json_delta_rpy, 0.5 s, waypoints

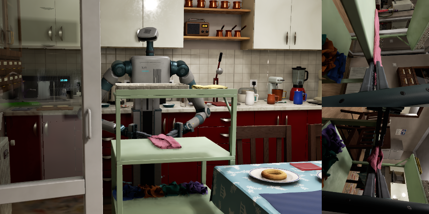R 411 -63 806, 69 72 -8, 11 0 99, 4. L 410 66 807, 72 -69 -8, 11 0 99, 6. Base. Camera 2793 -467 1301, -97 20 -12, 20 98 1

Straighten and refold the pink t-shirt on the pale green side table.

{"right": {"position": {"x": -23.7, "y": 0.3, "z": 32.4}, "rotation": {"roll": 0.2, "pitch": 33.2, "yaw": 0.1}, "grip": 0.00}, "left": {"position": {"x": -23.7, "y": 0.1, "z": 31.1}, "rotation": {"roll": -0.5, "pitch": 33.4, "yaw": 0.0}, "grip": 0.00}, "base": {"forward": 0.0, "left": 0.1, "turn_left": 0.0}}
